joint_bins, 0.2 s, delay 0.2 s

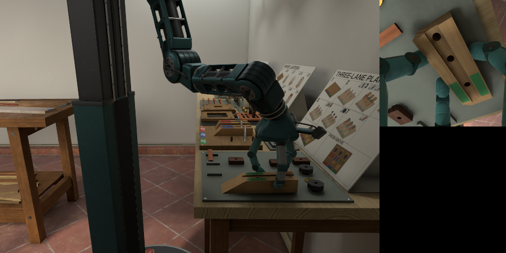R joints 40 14 78 39 -86 99, 426 -201 34, 0 0 -100, -77 -64 0, 46, tips 0 -26 151, 37 21 153, -22 13 151. Torso joints 841. Base. Camera 356 -823 321, -21 94 -26, 98 21 -1

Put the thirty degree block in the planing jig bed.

116 114 160 124 121 149 41 128 128 128 128 128 128 128 128 128 128 128 128 128
